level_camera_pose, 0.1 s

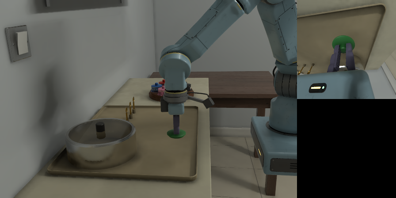R 64 355 815, 0 100 -1, -6 -1 -100, 15. Base. Camera 457, -2 30 95, 100 5 0
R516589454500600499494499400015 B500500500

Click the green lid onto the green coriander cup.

R518588467500600499494499400000
